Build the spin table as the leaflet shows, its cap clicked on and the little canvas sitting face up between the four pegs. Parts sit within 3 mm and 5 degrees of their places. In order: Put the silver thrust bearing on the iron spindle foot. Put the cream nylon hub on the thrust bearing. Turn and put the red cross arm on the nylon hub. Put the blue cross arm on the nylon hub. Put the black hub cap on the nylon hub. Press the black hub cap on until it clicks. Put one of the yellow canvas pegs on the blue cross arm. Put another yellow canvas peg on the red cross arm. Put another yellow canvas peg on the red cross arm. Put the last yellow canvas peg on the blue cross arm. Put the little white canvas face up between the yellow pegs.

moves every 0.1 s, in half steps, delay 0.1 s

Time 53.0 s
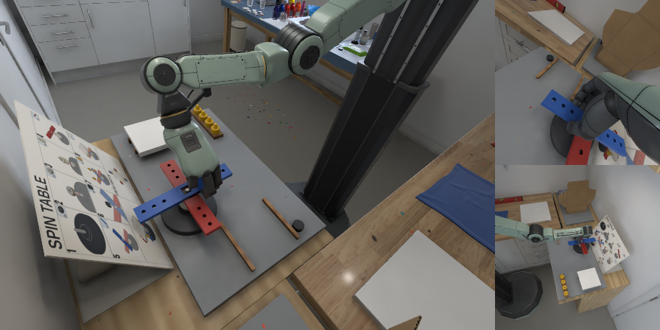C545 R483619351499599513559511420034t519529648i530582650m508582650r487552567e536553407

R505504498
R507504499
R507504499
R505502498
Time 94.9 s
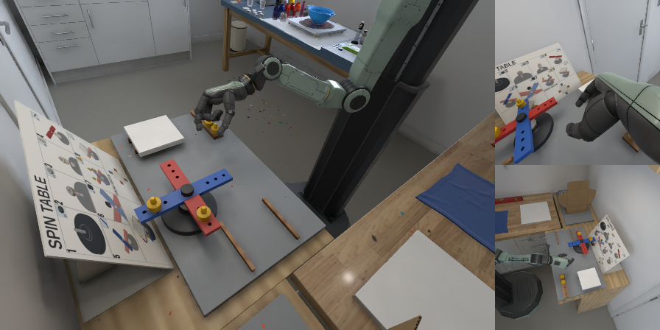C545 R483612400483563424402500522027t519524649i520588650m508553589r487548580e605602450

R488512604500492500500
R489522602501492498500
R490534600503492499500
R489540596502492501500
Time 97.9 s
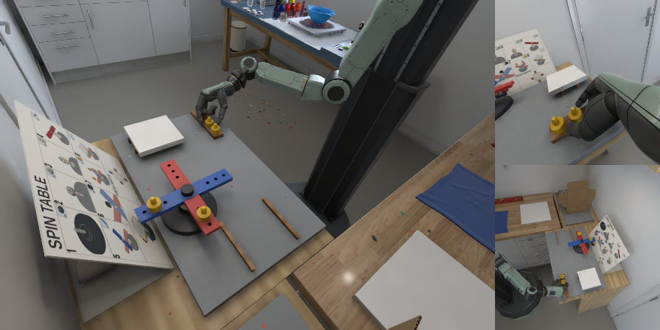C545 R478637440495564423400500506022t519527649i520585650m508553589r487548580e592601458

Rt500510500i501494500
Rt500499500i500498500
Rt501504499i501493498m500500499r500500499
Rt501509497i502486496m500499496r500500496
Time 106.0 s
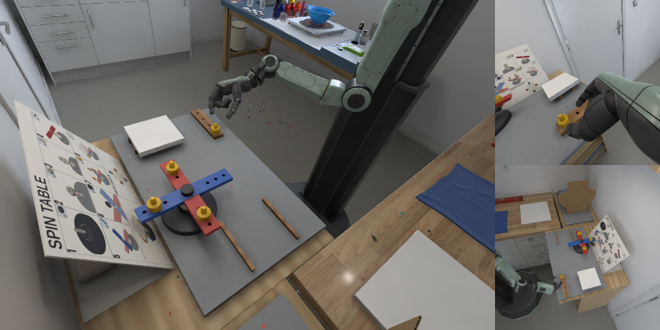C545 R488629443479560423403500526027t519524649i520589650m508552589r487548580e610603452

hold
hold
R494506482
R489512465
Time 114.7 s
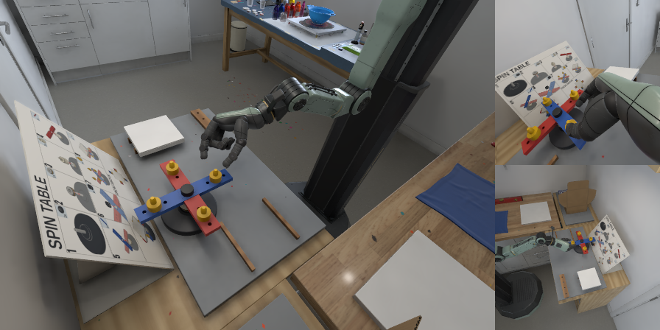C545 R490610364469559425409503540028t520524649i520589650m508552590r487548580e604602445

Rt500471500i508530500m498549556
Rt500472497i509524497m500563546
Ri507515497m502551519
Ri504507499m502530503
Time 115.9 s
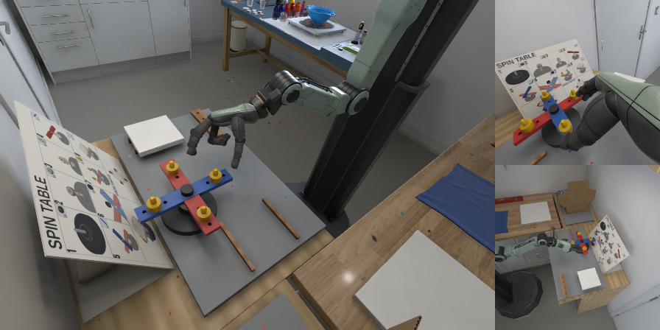C545 R488611366479570432403496526097t520500649i531616650m508616650r487548580e601602444

R482504516539466506500t500511500i500490500m500489500
R482506516541466505500t500511500i500490500m500489500
R484506517543464506500t500511500i500490500m500489500
R484506517541464505500t500510500i500489500m500489500
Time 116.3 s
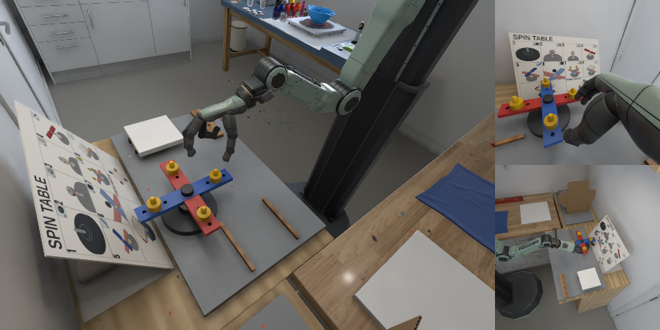C545 R485613371492588453401489497070t520513649i531603650m508602650r487548580e592600441

R482506516541464505500t500509500i500489500m500489500
R483506514541464505500t500501500i500494500m500495500
R485508515541464505500t500502500i500495500m500495500
R485508515541464505500t500502500i500496500
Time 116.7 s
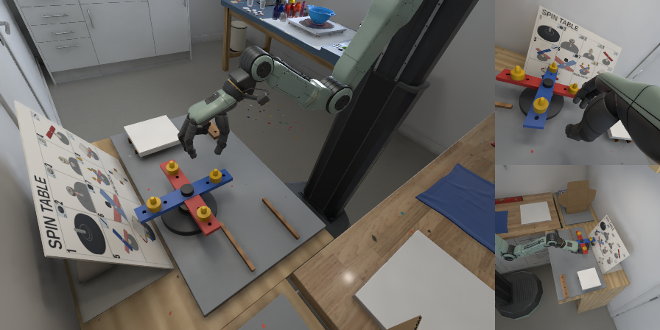C545 R481616376497599485408492462051t520521649i531592650m508590650r487548580e580596435

R487508516539464506500i500498500m500498500
R487508516539464506500t500500499
R487510514539464506500t500501500i500499500
R487510514541464505500t500506499i500497499m500497499r500500499
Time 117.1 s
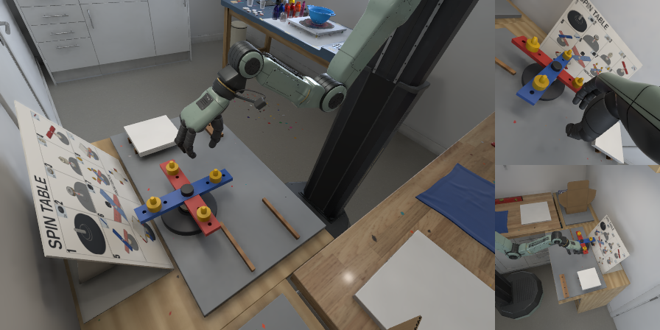C545 R478618381493599515422504437047t520523648i531589650m508588650r487548580e573593431

R487512514540462504500t500501500i500499500m501500500r500501500
R487510516535460504500r500500501
R489512519533458503500m500502501r500500501
R489510521528454501500
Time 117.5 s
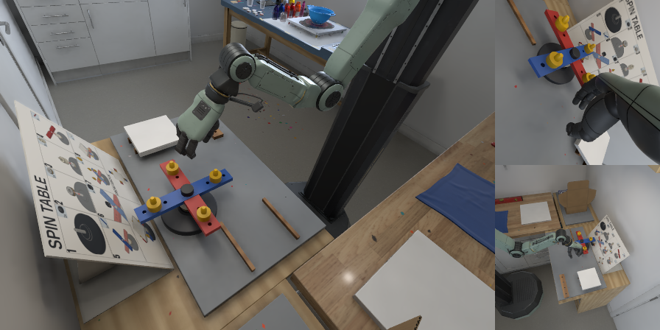C545 R475620386483592536441521422044t519525648i531588650m509588649r487549580e569591429

R489510521525452498500
R488512523521452496500
R488512523518450494500
R489510521518448494500
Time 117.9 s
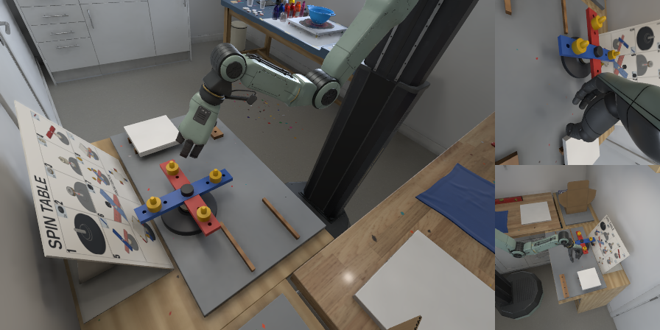C545 R472622391469584544474537411045t519524648i531588650m508588650r487548580e566589428

R488510523518450494500
R488510523516450494500
R487510525516450494500
R488510523518450494500
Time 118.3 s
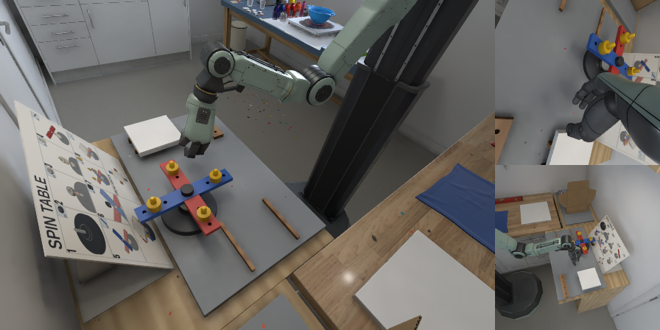C545 R468625396454580539516550415045t519524648i531588650m508588650r487548580e561586430

R487510525518450494500
R487508525518450493500
R490510524518448493500
R487510525518448494500
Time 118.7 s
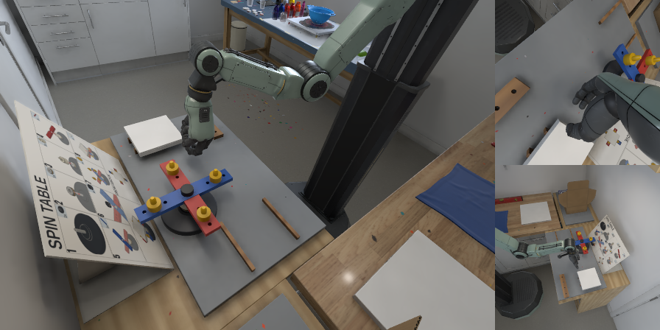C545 R465626401445578531545559433045t519524648i531588650m508588650r487548580e557584430

R484508526518450494500
R487508525518452494500
R488508523518454494500
R489508519515460496500
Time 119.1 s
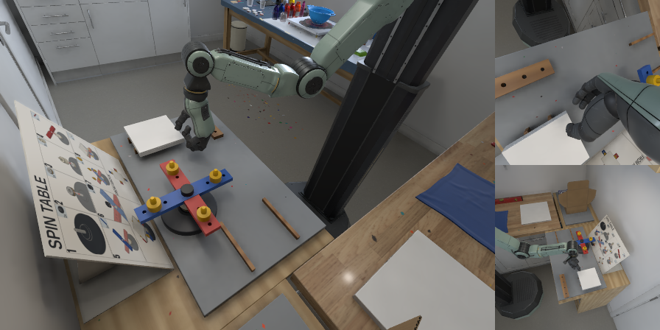C545 R462629407439577517571563468045t519524648i531588650m508588650r487548580e553581430

R491506516512466497500
R494504513510476498500
R496502509505484498500
R498502506503492499500
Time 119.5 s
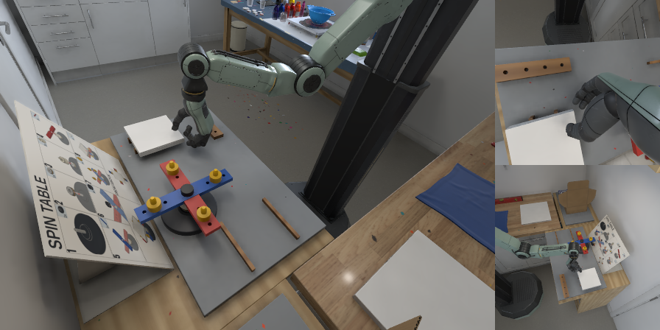C545 R460630409438578509577563488045t519524648i531588650m508588650r487548580e551580430

hold
hold
hold
R488514502
R475528502
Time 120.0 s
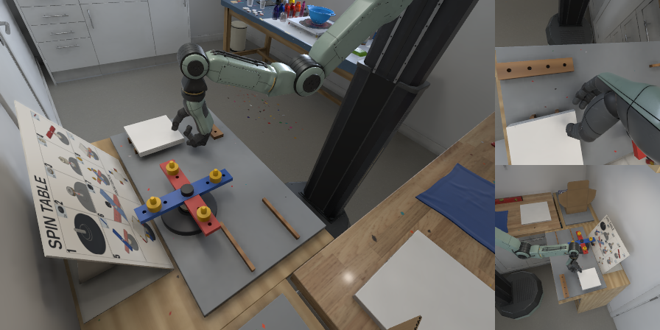C545 R460631409438578509577563488045t519524648i531588650m508588650r487548580e551580430

R465524505
R463514506
R472504503500500500500
R484498502
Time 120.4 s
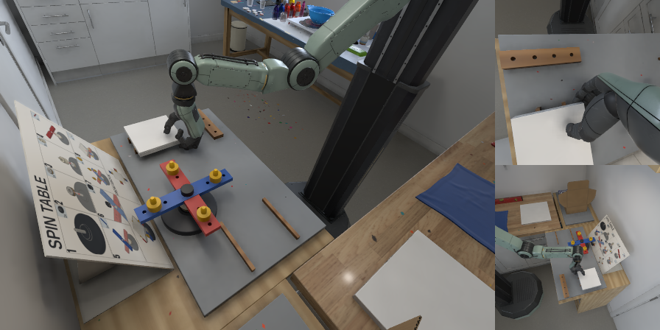C545 R452635411438578510577563488045t519524648i531588650m508589650r487548580e546576430

hold
hold
hold
hold
R502502501499500506500t500503500i500497500m500496500
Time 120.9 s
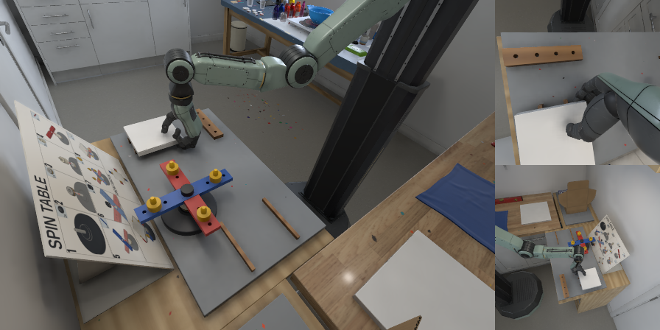C545 R451635411438578510577563488045t519524648i531588650m508589650r487548580e544574430

R504502500499500513500t500504500i500495500m500495500
R506500501498500519500t500504500i500495500m500495500
R506498501498500525500t500504500i500495500m500495500
R508498501497502527500i500501500m500495500
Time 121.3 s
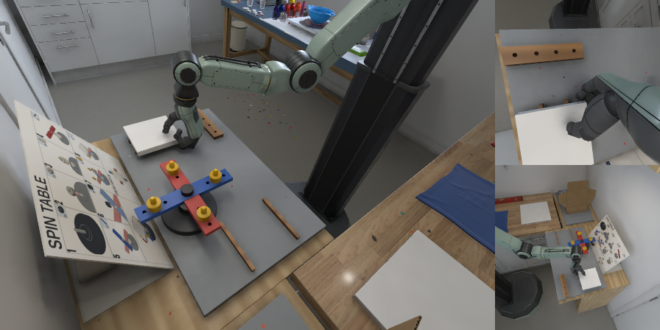C545 R451635411429570509569571488037t520528648i531584650m508583650r487548580e552581432

R508498501497502527500t500503501m500495500
R506498501497502527500t500503501m500494500
R506498501497502527500t500504500m500494500
R506498501496504529500t500506500m500494500
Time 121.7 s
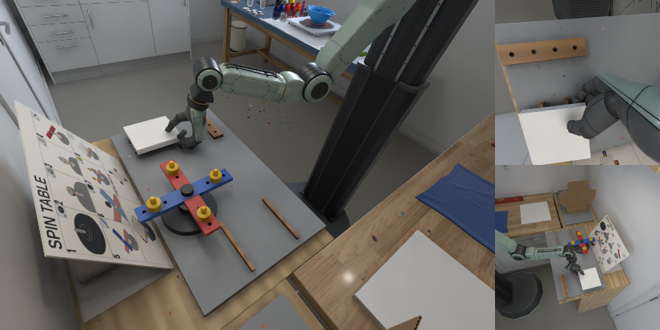C545 R452634411417554509553583485031t520531649i531585650m508577650r487548580e564589434

R509498499496504529500t500506500m500494500
R506496501495504526500m500494500
R504496502496504524500t500505500m500498499
R504498502497504523500t500507498i500497500m500496498r500500499
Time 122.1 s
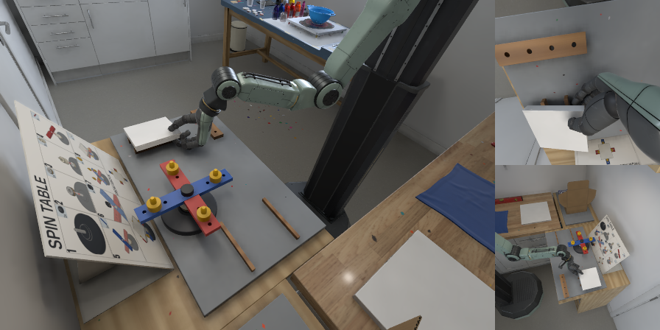C545 R453632411407537510534592480023t520536649i531585650m508571651r487548580e575595437

R504498502497502518500t501518494i499491498m500492495r500500497
R502496501497502512500t503528489i499486497m499485493r500500496
R502496501497502507500t503528488i499487496m499484492
Rt502527490i499491498m498481492r500500496
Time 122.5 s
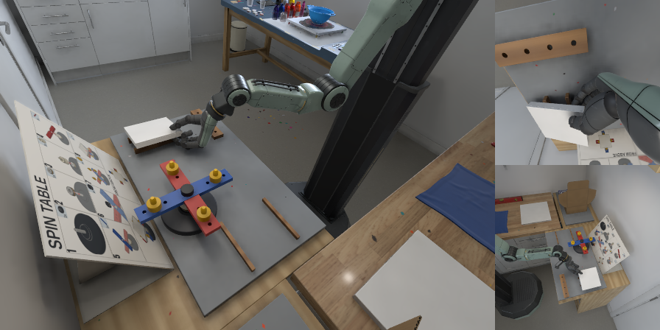C545 R453631412404525512522595478013t521542648i530575648m508572650r487548577e580597438

Rt502526490m499480491
R500500500r500500497
Rr500501497
R500498500
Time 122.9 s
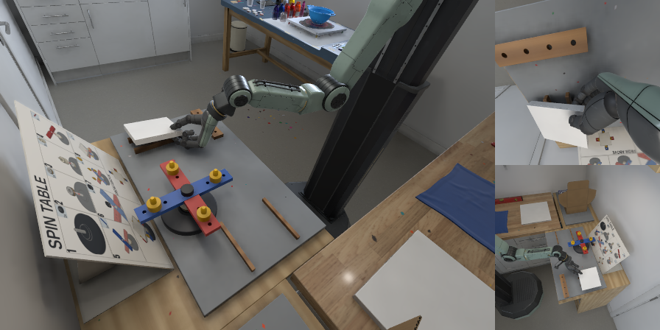C545 R453631412404525512522595477012t521542648i530574648m510572650r487549573e580597438

R500488500t501527489i499495498r500501497
R500474500
R501456498r500501497
R504440495
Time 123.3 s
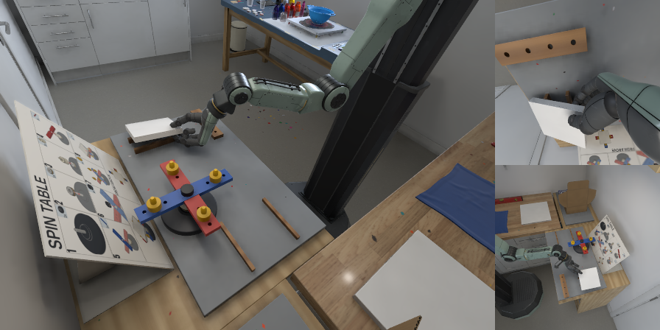C545 R453627412404525511522595477012t523541648i529575648m510571650r487550570e579597438

R509424484503500503500
R514414473507500503500t498527489i500494498m497483492r500501499
R521414461509500504500
R528422451509500504500
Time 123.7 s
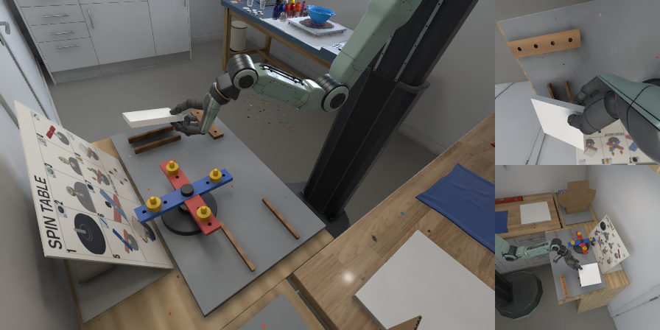C545 R456612408404524511521596480012t524541648i529575648m510570650r487551568e578596436

R536442437509500504500
R544462423508500506500
R549482417508500506500t497527489
R550494413507500503500
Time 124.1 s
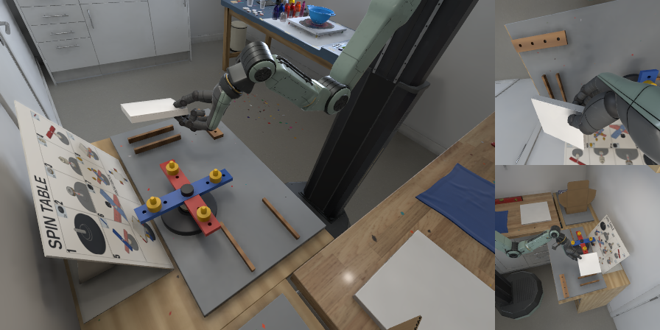C545 R463599395403521512519597486012t523542648i530575648m510570650r487551567e577594429

R550500413507500503500
R550500415507498505500
R550500415507498503500
R552500415507498503500t496527489
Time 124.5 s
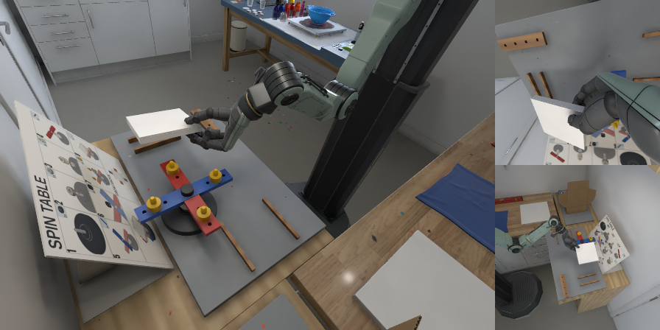C545 R476598373402517513516598493012t523542648i530575648m510570650r487551567e581592418

R552500415507498503500
R550502415507498503500
R547510420507498503500
R542522429507498503500
